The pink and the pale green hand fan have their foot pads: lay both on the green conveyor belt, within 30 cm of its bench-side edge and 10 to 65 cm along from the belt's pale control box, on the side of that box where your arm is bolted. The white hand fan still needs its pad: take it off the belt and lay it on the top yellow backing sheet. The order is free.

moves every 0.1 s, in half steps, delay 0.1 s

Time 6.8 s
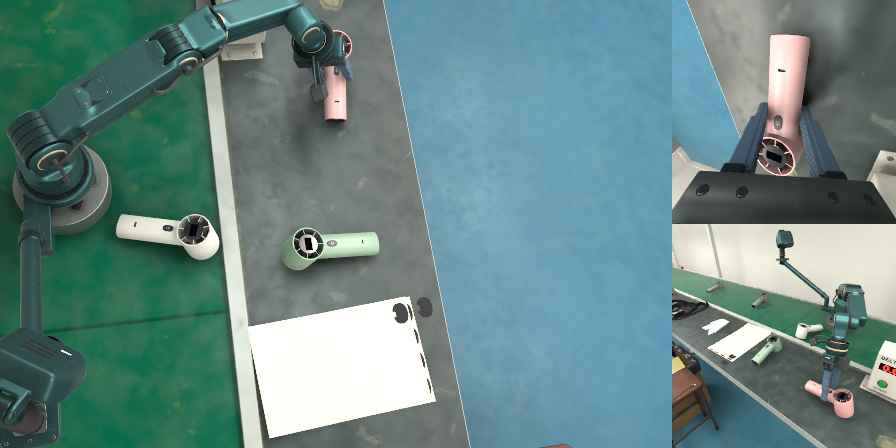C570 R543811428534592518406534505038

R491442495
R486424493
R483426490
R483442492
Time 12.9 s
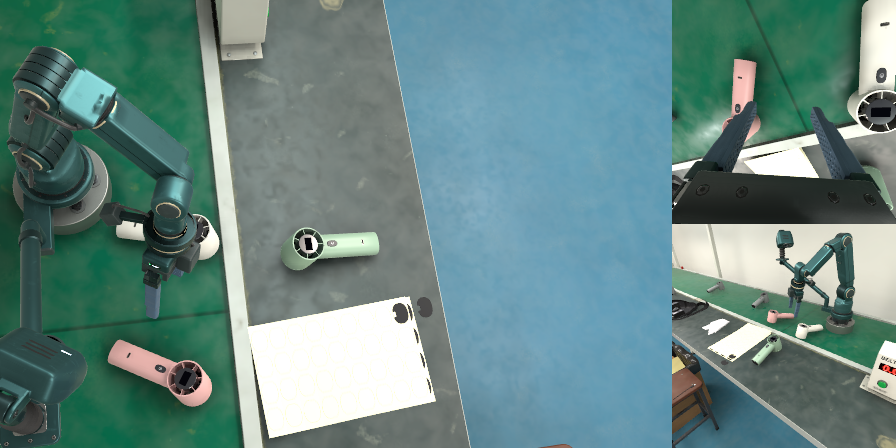C570 R476794324491596474537527589069

R500502637507488527500
R501502624504490524500
R500502607500492520500
R500502581499494513500
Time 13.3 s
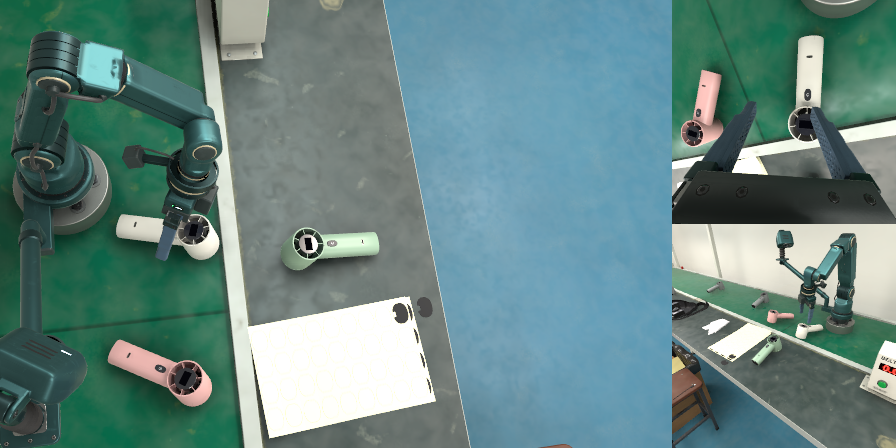C570 R476794346479595476527529592069

R500502556499498509500
R500500530
hold
R500500504501500502500
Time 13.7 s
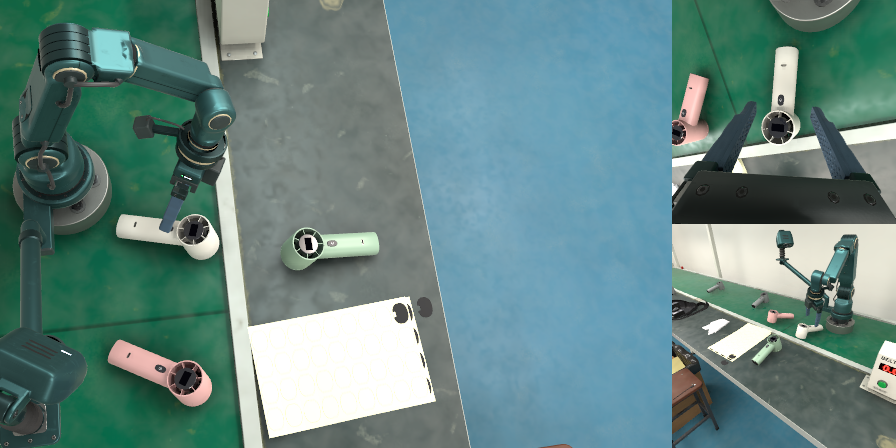C570 R476794355474593475524531592069

hold
hold
hold
R498510496
R495522493
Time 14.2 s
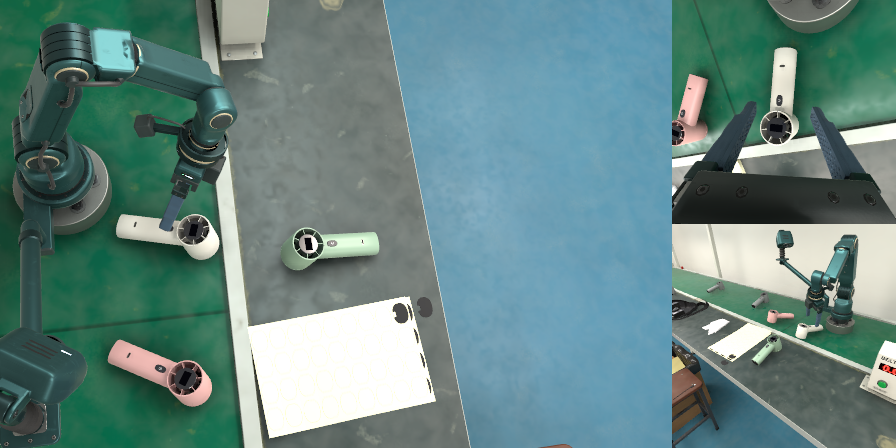C570 R476794355474593475523531592069

R489542485
R485558480503498501500
R482568477
R482568477
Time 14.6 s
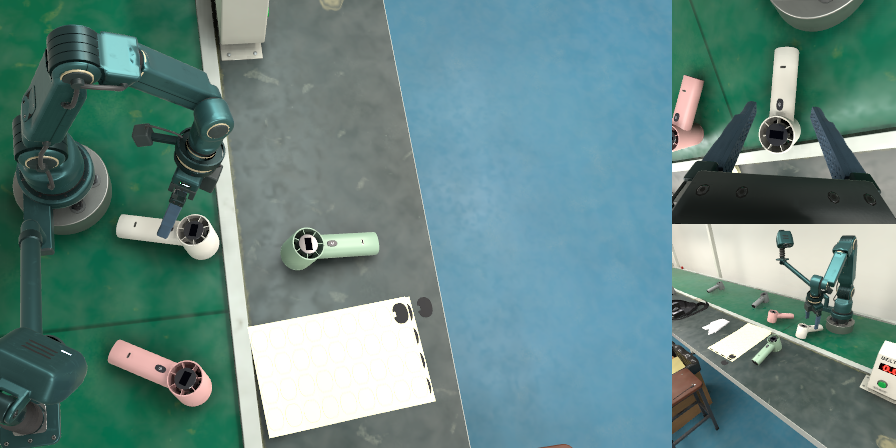C570 R475800353473593476523531592069

R484554483
R488540488
R492526492
R496516495
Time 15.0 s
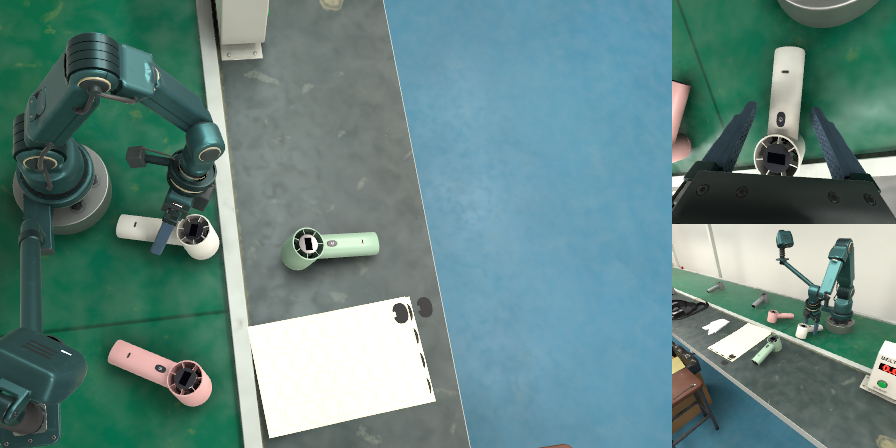C570 R472810350473593476522530593069

hold
hold
hold
R499500498500500500460
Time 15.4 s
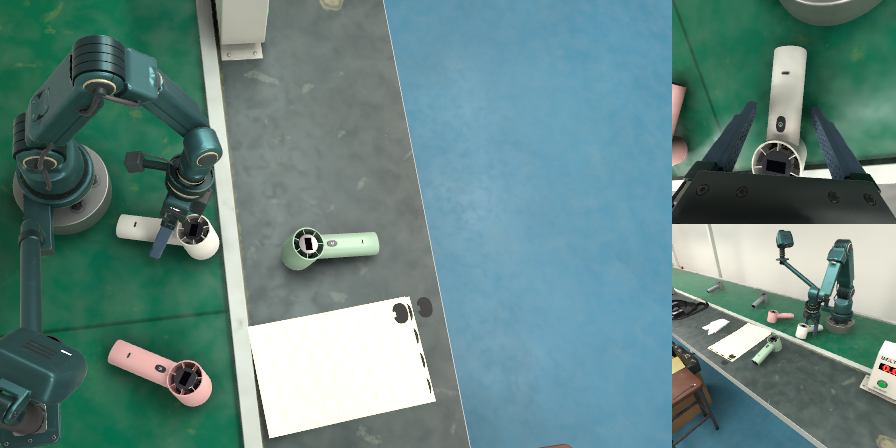C570 R471812350473593476522530593069

R499500498500500500460
R500500500500500500460
R500500500500500500490
R500500500500500500490
R500500500500500500490
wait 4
R500486500
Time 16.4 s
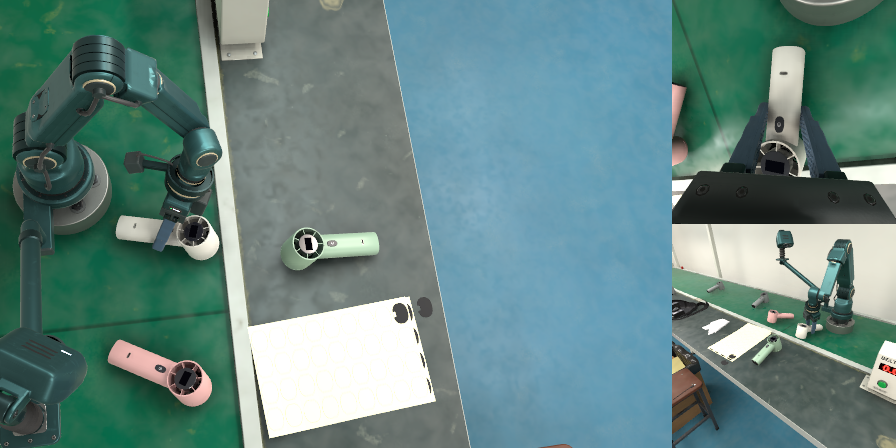C570 R471812349473593476522530593038

R500470500
R500444500
R500426500
R500428500
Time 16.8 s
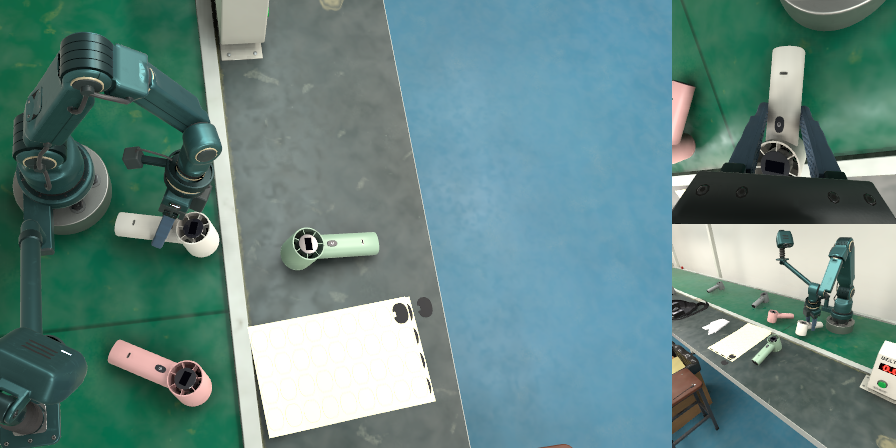C570 R471805349473594477522530593038

R500442500
R500464500
hold
R500494500
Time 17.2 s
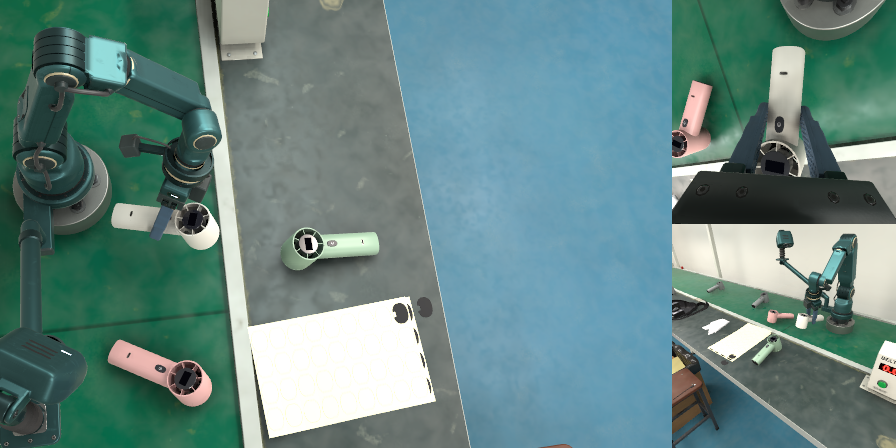C570 R471797349473593477522530593038

hold
hold
R511500491500496500500
R524500479501488497500
R547500458505476496500
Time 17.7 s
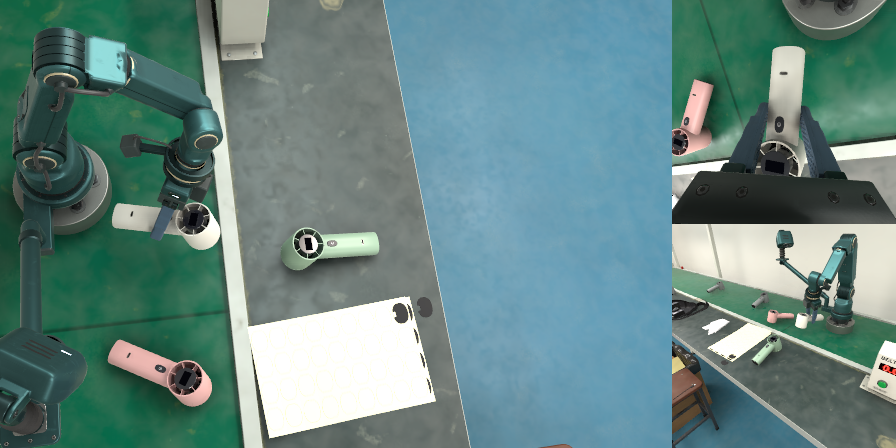C570 R473797348474594476520530593038

R566500441508462494500
R583500425509450492500
R592500416507442491500
R595500413504436489500
